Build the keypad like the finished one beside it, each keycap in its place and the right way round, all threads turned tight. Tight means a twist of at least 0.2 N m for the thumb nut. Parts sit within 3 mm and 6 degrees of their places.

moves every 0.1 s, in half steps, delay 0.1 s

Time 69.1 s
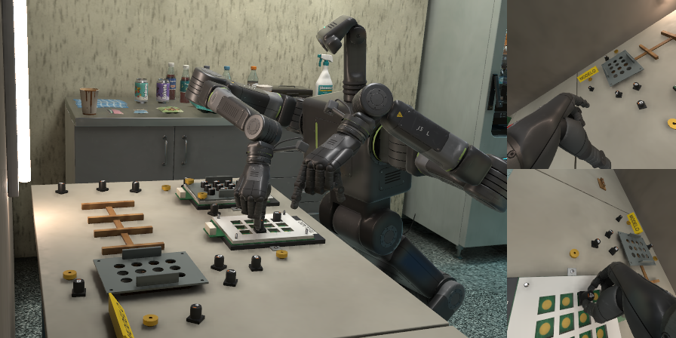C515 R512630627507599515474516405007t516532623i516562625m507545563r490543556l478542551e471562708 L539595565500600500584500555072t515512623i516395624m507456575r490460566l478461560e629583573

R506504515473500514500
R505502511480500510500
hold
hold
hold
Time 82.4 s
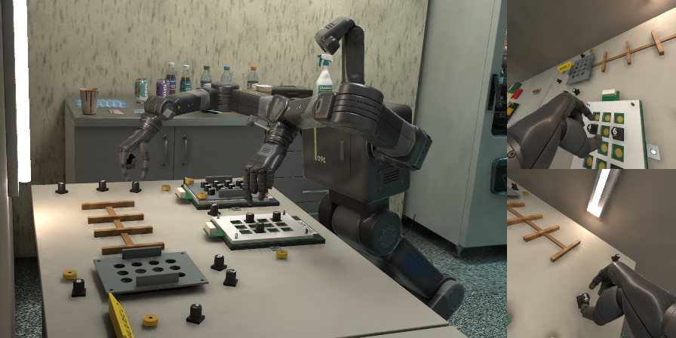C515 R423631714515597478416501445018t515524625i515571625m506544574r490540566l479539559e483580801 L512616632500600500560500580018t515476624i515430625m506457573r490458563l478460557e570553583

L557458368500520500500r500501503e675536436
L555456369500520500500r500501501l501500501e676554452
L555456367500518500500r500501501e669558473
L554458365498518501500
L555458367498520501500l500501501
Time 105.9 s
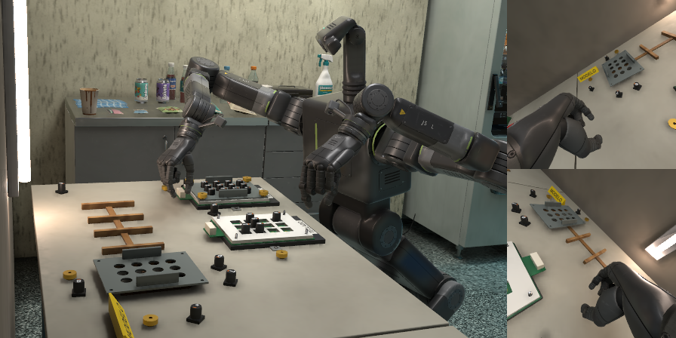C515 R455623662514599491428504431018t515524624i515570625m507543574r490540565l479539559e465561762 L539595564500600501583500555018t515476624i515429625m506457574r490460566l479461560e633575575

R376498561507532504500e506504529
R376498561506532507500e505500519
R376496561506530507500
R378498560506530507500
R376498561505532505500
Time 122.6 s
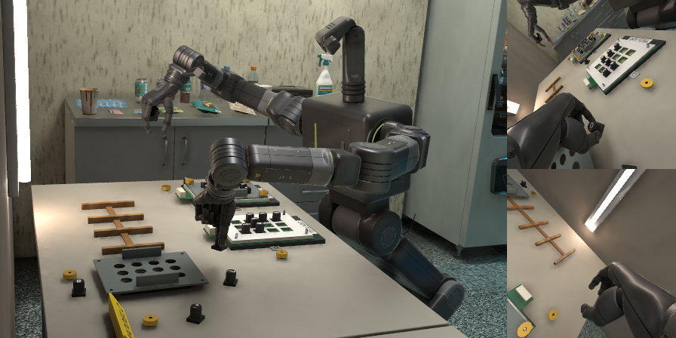C515 R437595719500600500417500444018t515524624i516570625m506544574r490540566l478539560e485572803 L490625581500600500523500403006t515468624i515438625m506457569r490460561l479460555e565580578

L505490505502488499500m500500497r500500497l500500498
L508476514501464498500e540484481
L519472530503442497500m500500497r499499498l500499499e578478468
L528482550503426497500
L537494567505418496500
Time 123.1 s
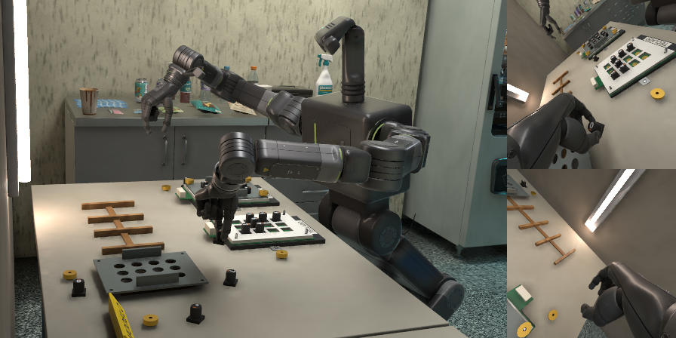C515 R437595719500600500417500444018t515524624i516570625m506544574r490540566l478539560e485572803 L492621585501600501549501413006t515468624i515438625m507456564r490459557l479460552e579577573

L538496570507418496500m500499499r500499499l500499499e601470481
L537498569507422496500
L535498567505426496500
L532500566505428496500r500499499
L531498562506430498500
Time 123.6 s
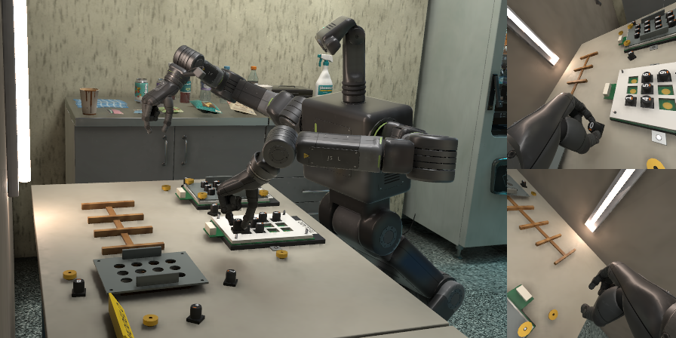C515 R437595719500600500417500444018t515524624i516570625m506544574r490540566l478539560e485572802 L501621602502600506593500463007t515468624i515438625m507455563r490458556l478459551e598569571

L531498560508432498500e519460507
L532496558506432500500e503456512
L530498556506432500500e489458511
L529498554507432502500
L525498553507430502500
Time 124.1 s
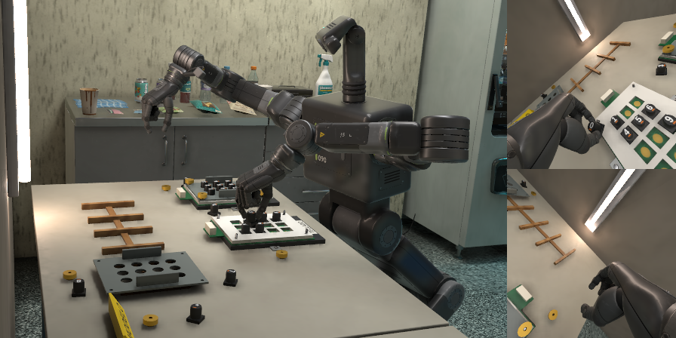C515 R437595719500600500417500444018t515524624i516570625m506544574r490540566l478539560e485572802 L508621617497599511598500520007t515468624i515438625m507455563r490458556l478459551e598560573

L518496557505422505500
L512498561507416504500e383452542
L524502566507410504500e365446562
L545506566507404502500e361452575
L548522555505424503500e380482568
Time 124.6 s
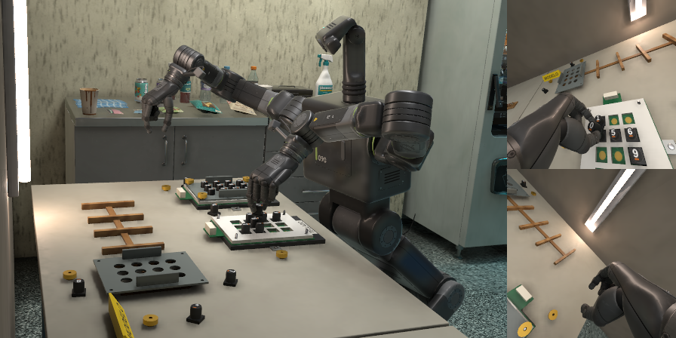C515 R437595719500600500417500444018t515524624i516570625m506544574r490540566l478539560e485572802 L513621632485598511562501578007t515468624i515438625m507455563r490458556l478459551e571549584

L533540537502462501500e418508541
L517544518e452520521
L508524506501498498500
hold
L502498499
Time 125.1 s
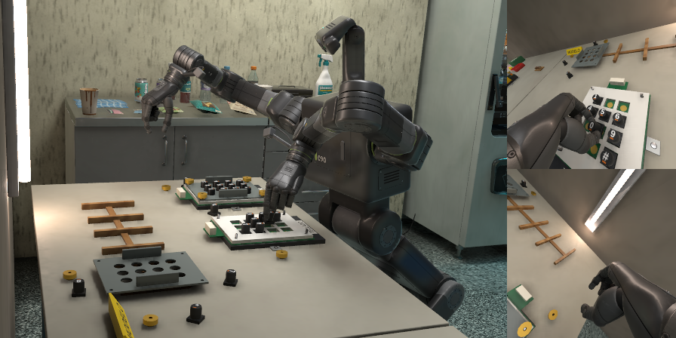C515 R437595719500600500417500444018t515524624i516570625m506544574r490540566l478539560e485572802 L519628639482598508541500591007t515468624i515438625m507455563r490458556l478459551e559551590

hold
hold
L502498499
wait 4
L502504499501500502500
L502510499
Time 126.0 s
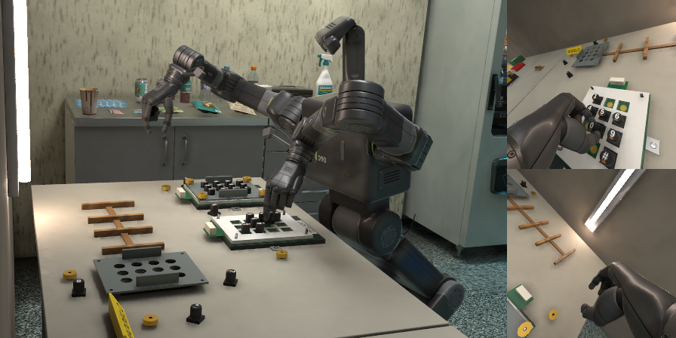C515 R437595719500600500417500444018t515524624i516570625m506544574r490540566l478539560e485572802 L519628639483598508541499591007t515468624i515438625m507455563r490458556l478459551e559552590

L506510498
L507504496
L505502496498498492500
L498504501494498485500
L493506504489500476500
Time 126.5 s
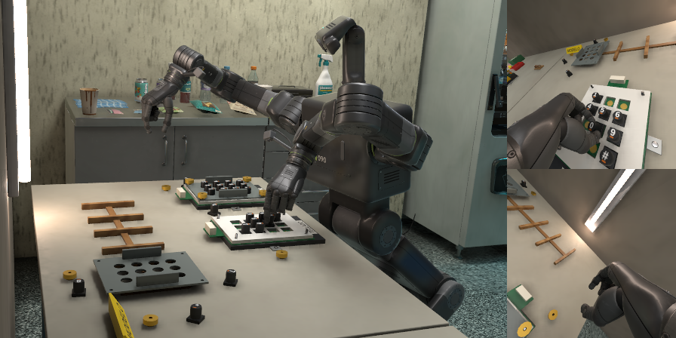C515 R437595719500600500417500444018t515524624i516570625m506544574r490540566l478539560e485572802 L519630639485599507540499592007t515468624i515438625m507455563r490458556l478459551e558552591

L489506507486502473500
L493504504490500480500
L499500502
hold
hold
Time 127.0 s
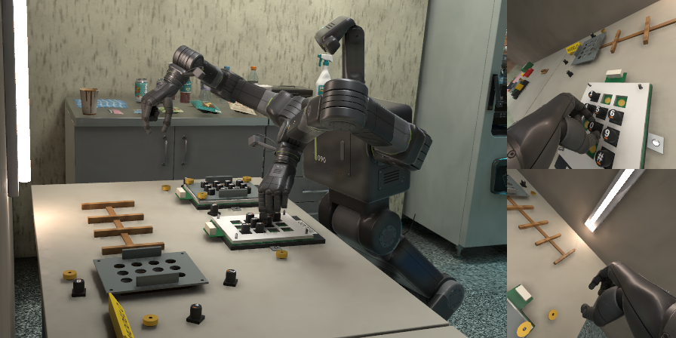C515 R437596719500600500417500444018t515524624i516570625m506544574r490540566l478539560e485572802 L518632639500600500540500592007t515468624i515438625m507455563r490458556l478459551e552552595

hold
L502500499t501494498i501507498
Lt499500500i500501500
Lt500501500i500499500
Lt500501500i500498500
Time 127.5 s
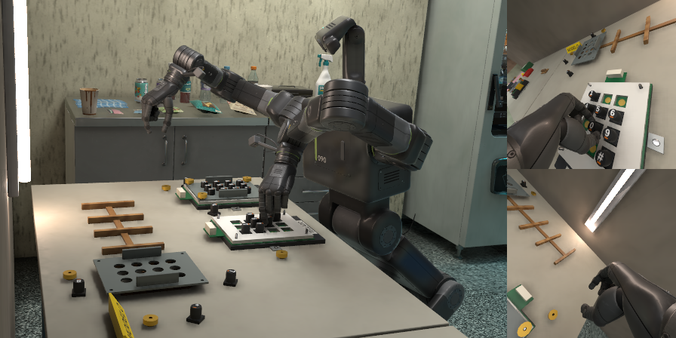C515 R437595719500600500417500444018t515524624i516570625m506544574r490540566l478539560e485572802 L518632639500600500540500592009t515470624i515437625m507455563r490458556l478459551e552552595

Lt500502500i500498500
L502494499t500502500i500497500
L502466499t501505500i500495500m500500503r500500503l500500502
L502442499m500502507r500501504l500501503e525462501
L502450499t500504500m500501509r500502507l501502506
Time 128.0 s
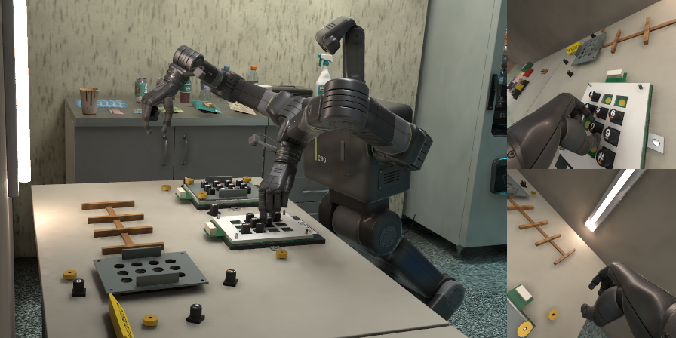C515 R437596719500600500417500444018t515524624i516570625m506544574r490540566l478539560e485572802 L518628639500600500540500592015t515474624i515432625m507456565r490458558l478459552e555548595

L504478499
Lm500500502r500500504l500500503
Lm500500502r500500502l500500502
L502498499m500500502r500500502l500500502
B500502497
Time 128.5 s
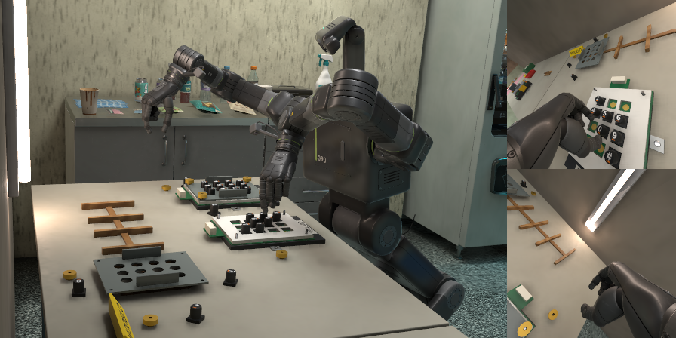C515 R437595719500600500417500444018t515524624i516570625m506544574r490540566l478539560e485572802 L518624639500600500540500592018t515476624i515430625m507457572r490459564l479460558e556547595

Lr500500501 B498509490
Lr500500501 B496520478
B494531466
B493541455
B492549446
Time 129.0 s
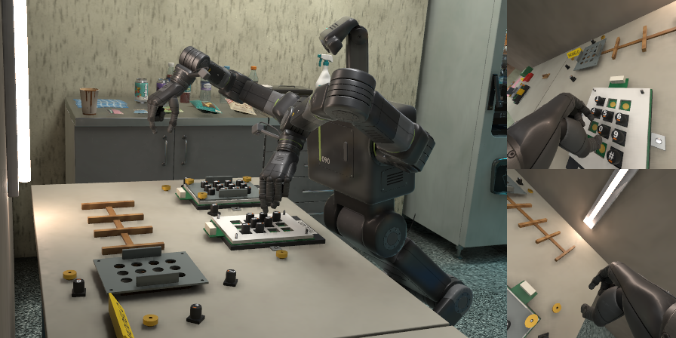C515 R445596723500600500413500451018t515524624i516570625m506544574r490540566l478539560e502571802 L520624638500600500546500589018t515476624i515430625m507457574r490460566l479460559e555547589

B491556438
B491562431
B491566426
B491569423
B490570422
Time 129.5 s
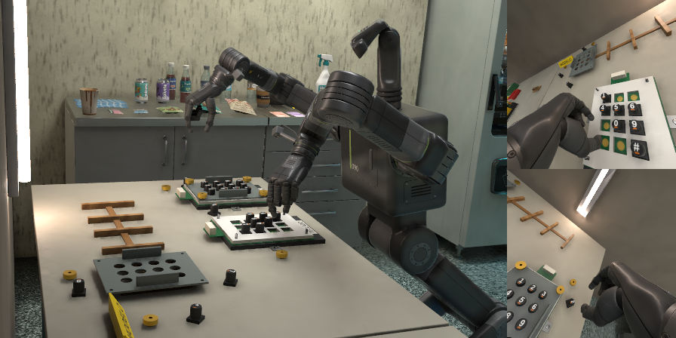C515 R473595731500600500404500473018t515524624i516570625m506544574r490540566l478539560e549572793 L526623630500600500566500575018t515476624i515430625m507457574r490460566l479460559e547547574

B490570422
B491568424
B491564429
B492558436
B492550445
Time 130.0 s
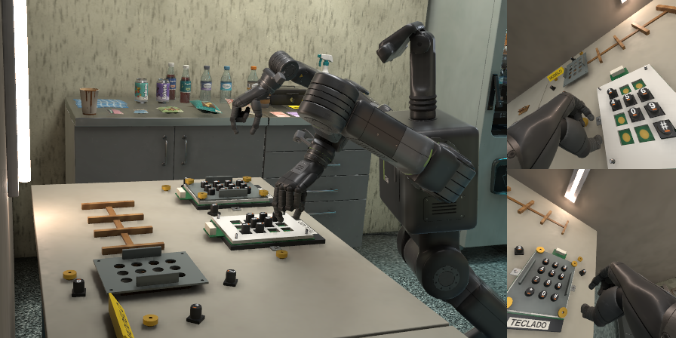C515 R506595731500600500400500500018t515524624i516570625m506544574r490540566l478539560e595572772 L529623619500600501584500554018t515476624i515430625m507457574r490460566l479460559e535547561

B493542453
B494532463
B496522475
B498511487
hold
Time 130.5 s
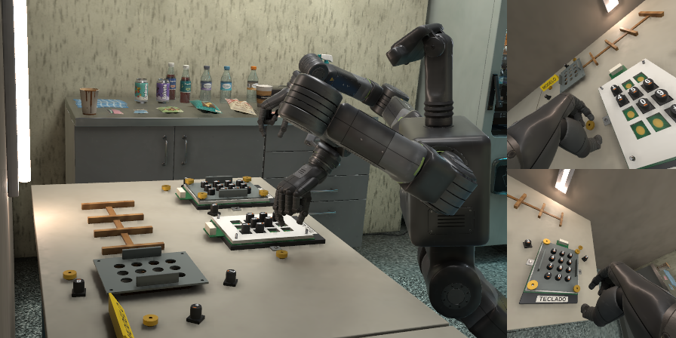C515 R522595727500600500401500513018t515524624i516570625m506544574r490540566l478539560e613572758 L530624614500600501591500542018t515476624i515430625m507457574r490460566l479460559e529547556

hold
hold
hold
hold
hold
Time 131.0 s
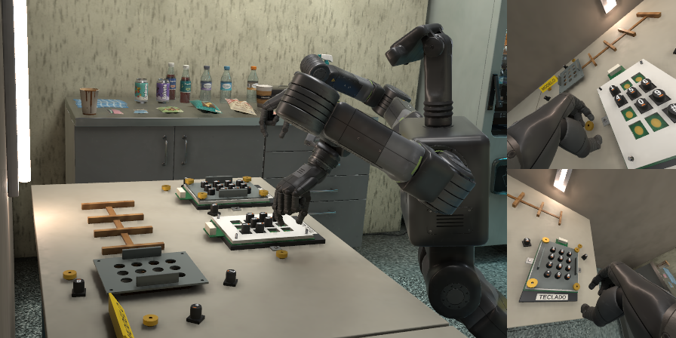C515 R522596728500600500401500514018t515524624i516570625m506544574r490540566l478539560e613572758 L530624615500600500591500542018t515476624i515430625m507457574r490460566l479460559e529547556

hold
hold
L486498473500518500500
L464498445500538500500
L434498417502558499500
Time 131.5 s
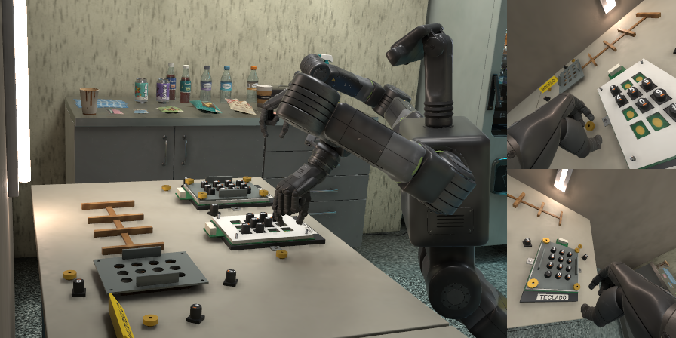C515 R522596728500600500401500514018t515524624i516570625m506544574r490540566l478539560e613572758 L528624612500600500594500535018t515476624i515430625m507457574r490460566l479460559e530548546

L413498403502568499500e574548301
L427498391501572502500e607552307
L453496388501570502500e629562326
L474496391501566502500
L476498397501562502500
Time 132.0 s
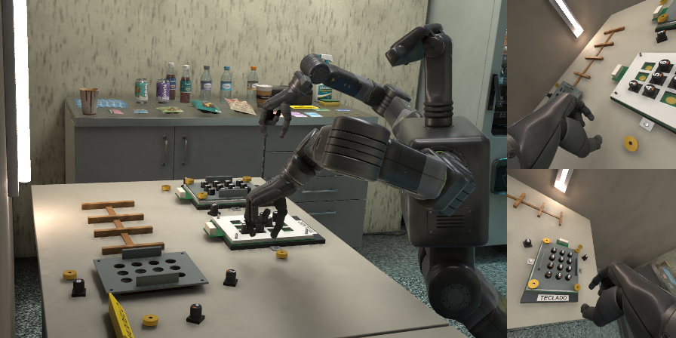C515 R522595728500600500401500514018t515524624i516570625m506544574r490540566l478539560e613572758 L512624587501600500598499479018t515476624i515430625m507457574r490460566l479460559e556563502

L474498405501560502500
L467498410498560501500
L461498411498560501500
L457498412498560501500
L454498409501560502500
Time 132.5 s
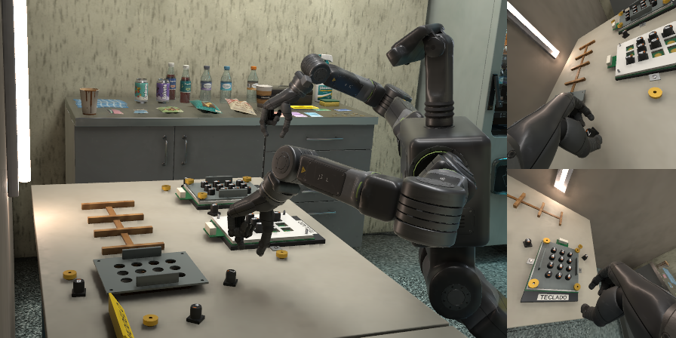C515 R522595728500600500401500514018t515524624i516570625m506544574r490540566l478539560e613572758 L504623564501600500575499434018t515476624i515430625m507457574r490460566l479460559e575577489

L454498407501562502500
L451498404500566500500
Re498500501 L447498396498572501500e446496521
L443500391501576502500e427496535
L447504396501576502500e411492545
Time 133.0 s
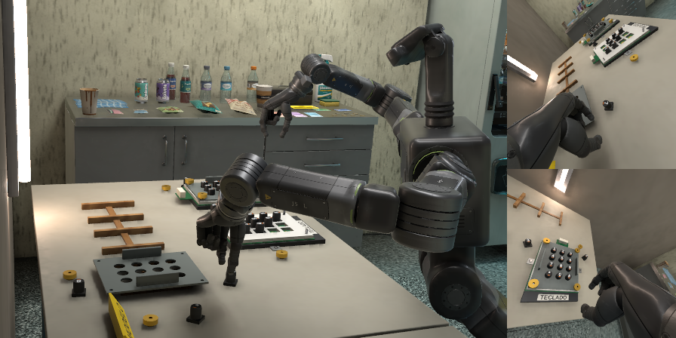C515 R522595728500600500401500514018t515524624i516570625m506544574r490540566l478539560e613572758 L492623539501600500528500404018t515476624i515430625m507457574r490460566l479460559e566577493

L452504407501572502500e402488558
L467520432498552501500e421500551
L480540458e453508532
L492538479
L497518490
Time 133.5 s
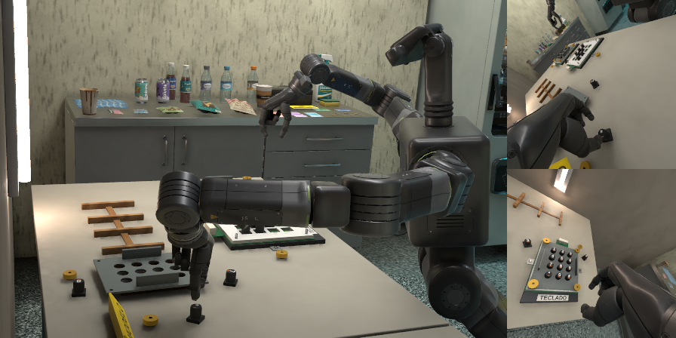C515 R522596728500600500401500514018t515524624i516570625m506544574r490540566l478539560e613572758 L483629521501600501486501401018t515476624i515430625m507457574r490460566l479460559e551577502

hold
L502498501
hold
hold
R502498499
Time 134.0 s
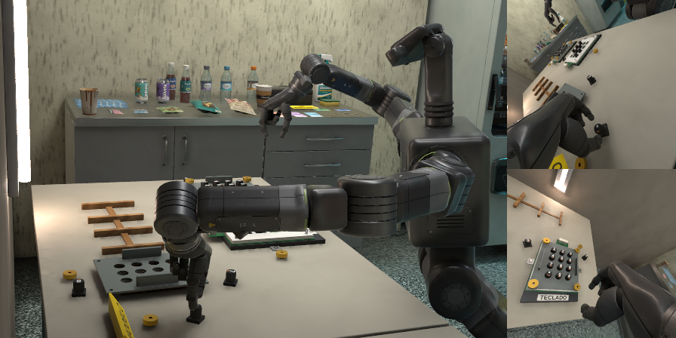C515 R522595728500600500401500514018t515524624i516570625m506544574r490540566l478539560e613572758 L483631521500600500486500401018t515476624i515430625m507457574r490460566l479460559e551577502

hold
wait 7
L502518501t500497500i500504500
L502536501t500492500i500505500
L504532501t500491500i500505500
L502512499501502502500t500497500i500505500
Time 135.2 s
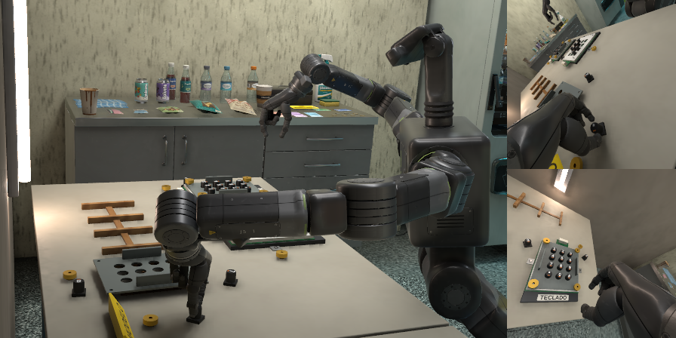C515 R522595728500600500401500514018t515524624i516570625m506544574r490540566l478539560e613572758 L483636521501600500487500401010t515470624i515434625m507457574r490460566l479460559e551579502

Lt500497500i500505500
Lt500499500i500503499
Lt501492498i501507498m500500498r500500498l500500499
L502494499t502487496i502511496m500500497r500500497l500500497
L502474499t502487496i502512496m500500497l501500497
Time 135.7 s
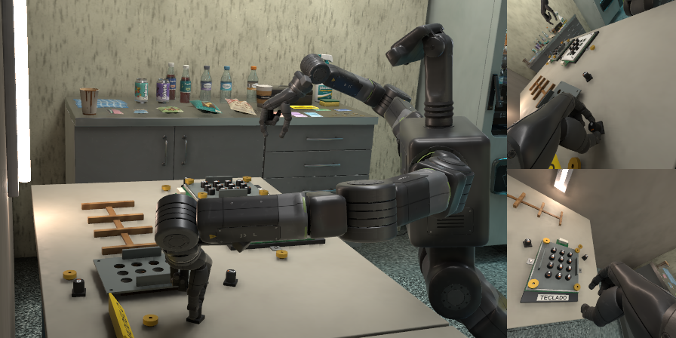C515 R522595728500600500401500514018t515524624i516570625m506544574r490540566l478539560e613572758 L483636521500600500486500401006t515468624i516437625m507457572r490460564l478460558e551579502

L502452501t501486496i502513496m500500497r500500497
L502440501m500500497r500500497l501499498
L502446501m500500497l500500498
L502466499m500500497r500500497l500500498
L502486499m500500497l500500498
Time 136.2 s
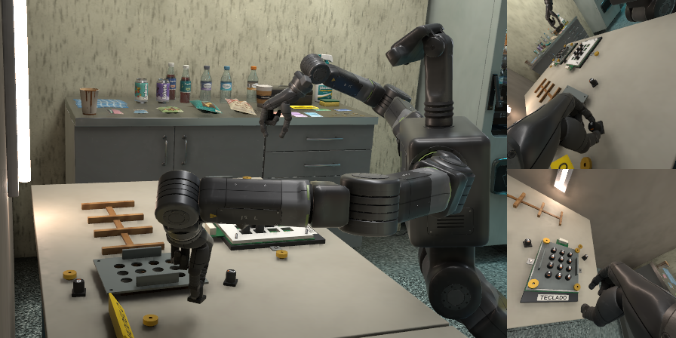C515 R522595728500600500401500514018t515524624i516570625m506544574r490540566l478539560e613572758 L483625521499600500486500401006t515468624i516437625m507457567r490460560l479460554e551576502

Lm500500497r500499497l500499498
hold
Lm500499498r500499498l500499498
L505490511499490498500
L512476528499474498500
L524472556497458497500m500499499r499499499e556490464
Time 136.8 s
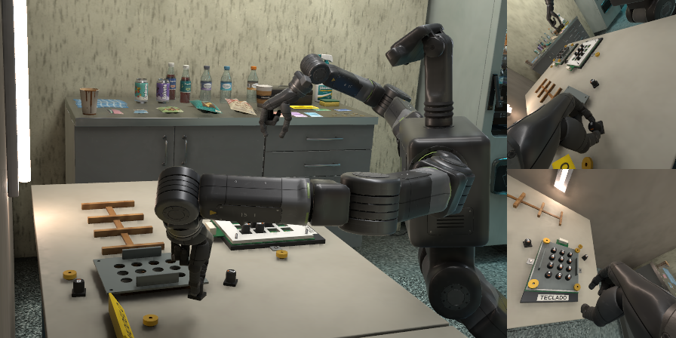C515 R522595728500600500401500514018t515524624i516570625m506544574r490540566l478539560e613572758 L483624522501600500490500400006t515468624i516437625m507456564r491459557l478459551e554576500

L538480585497446497500e569496456
L549492611497438497500e569504458
L552498623496432495500e561508471
L553498626498430494500e543504482
L550498621499434496500e521496492
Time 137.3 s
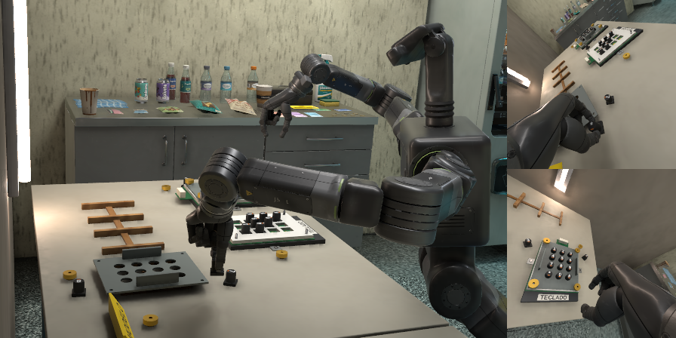C515 R522595728500600500401500514018t515524624i516570625m506544574r490540566l478539560e613572758 L493621546505600497539496408007t515468624i516437625m507455563r490458556l478459551e568576492

L549498617499436496500e502486501
L547498612499438496500
L547498610500438494500
L546498608500438494500
L544498606502436493500
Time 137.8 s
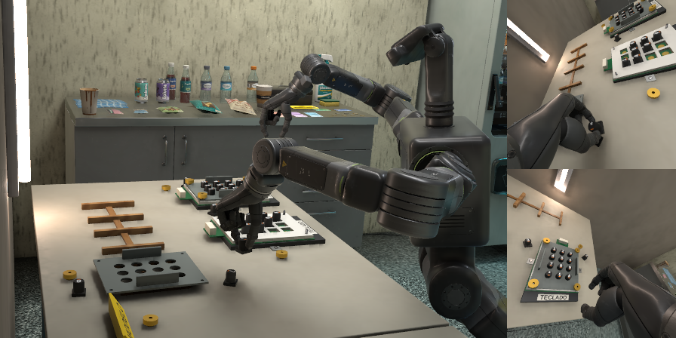C515 R522595728500600500401500514018t515524624i516570625m506544574r490540566l478539560e613572758 L505621575509600499580492441007t515468624i516437625m507455563r490458556l478459551e562569496

L546500608503434495500
L548500615505432495500e393460602
L552498623505428495500e381464634
L553498626506424492500e387456664
L554498630505420495500e404444696
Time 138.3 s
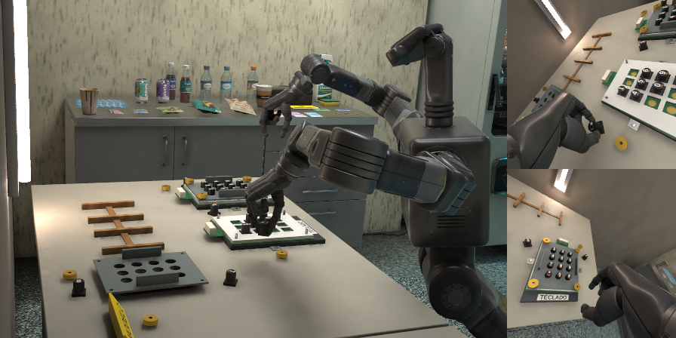C515 R522595728500600500401500514018t515524624i516570625m506544574r490540566l478539560e613572758 L517621603512599508599488494007t515468624i516437625m507455563r490458556l478459551e536558524

L555500626505418495500e429454704
L554506620504418493500e455472701
L541522590505440495500
L527544553503470497500
L512542520
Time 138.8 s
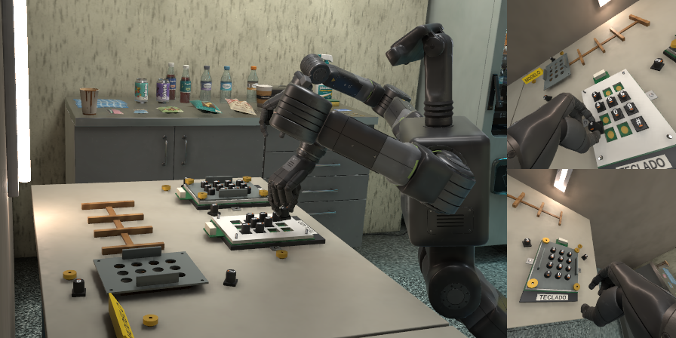C515 R522596728500600500401500514018t515524624i516570625m506544574r490540566l478539560e613572758 L528624632509598517584484551007t515468624i516437625m507455563r490458556l478459551e525553565

L503520503
L502502499
L504498499500500500500
hold
L501498498
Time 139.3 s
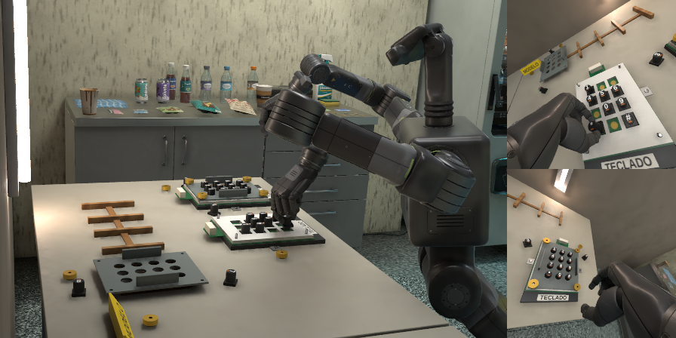C515 R522595728500600500401500514018t515524624i516570625m506544574r490540566l478539560e613572758 L529628634509598518584483552007t515468624i516437625m507455563r490458556l478459551e524555566

hold
hold
hold
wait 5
L501498496
hold
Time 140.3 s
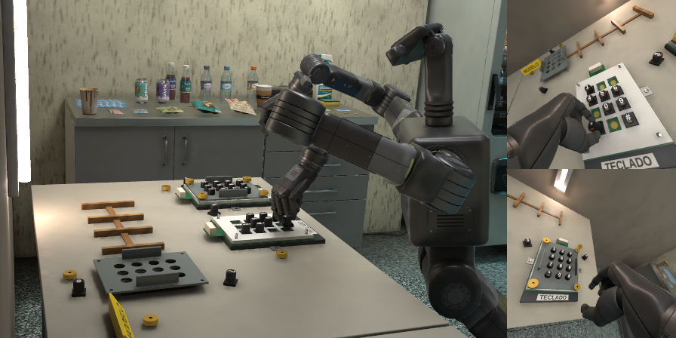C515 R522595728500600500401500514018t515524624i516570625m506544574r490540566l478539560e613572758 L529628633509598518584483552007t515468624i516437625m507455563r490458556l478459551e524555566

hold
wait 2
L503500497
L503506495
L503510495
L500508494
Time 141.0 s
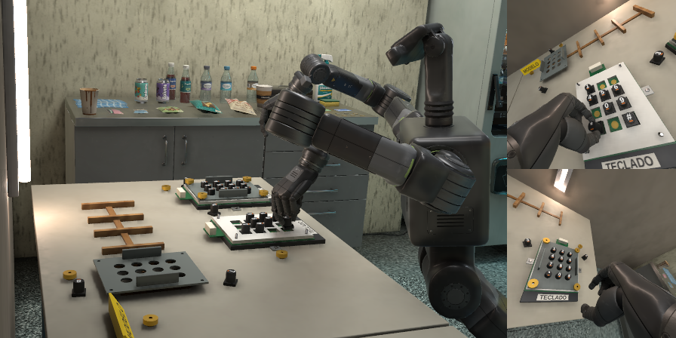C515 R522595728500600500401500514018t515524624i516570625m506544574r490540566l478539560e613572758 L529630633509598518584483552007t515468624i516437625m507455563r490458556l478459551e524556566

L500504492
L501502496493500504500
L502504501486500508500
L505506509477500513500
L507506511473500514500
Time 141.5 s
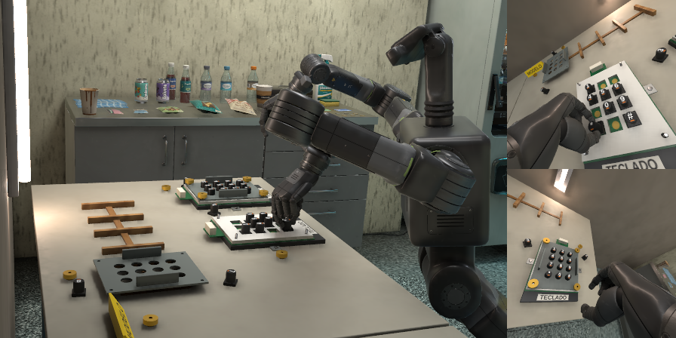C515 R522595728500600500401500514018t515524624i516570625m506544574r490540566l478539560e613572758 L529631633505599509584491553007t515468624i516437625m507455563r490458556l478459551e525555572

L506502507480500510500t502487496r500499499
hold
L501498498
hold
hold
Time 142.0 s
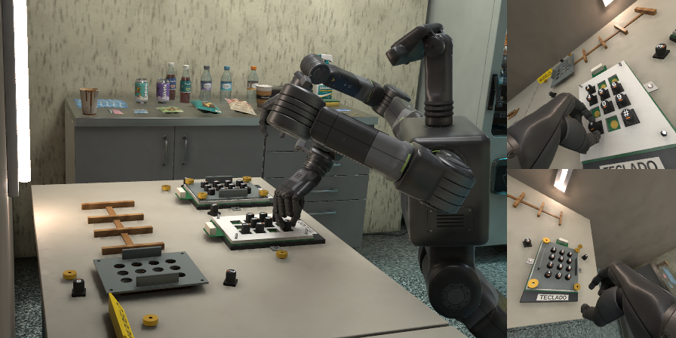C515 R522595728500600500401500514018t515524624i516570625m506544574r490540566l478539560e613572758 L530632633500600500584499554007t515468624i516437625m507455563r490457556l478459551e526554579

hold
hold
hold
L502500499
hold
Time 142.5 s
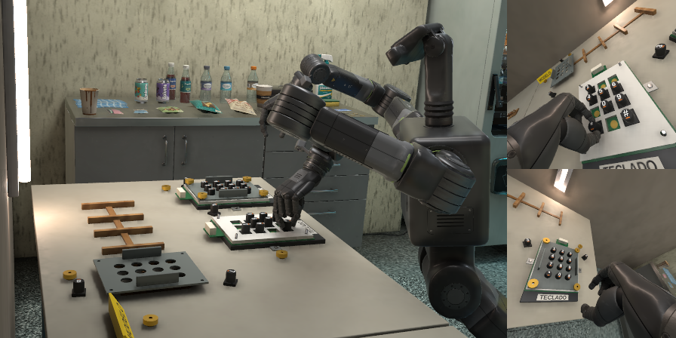C515 R522595728500600500401500514018t515524624i516570625m506544574r490540566l478539560e613572758 L530632634500600500584499553007t515468624i516437625m507455563r490457556l478459551e526554579

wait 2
Lt501493498i501506498
L501500498t500499500i500501500
Lt500501500i500499500
Lt500502500i500499500
Lt500502500i500498500
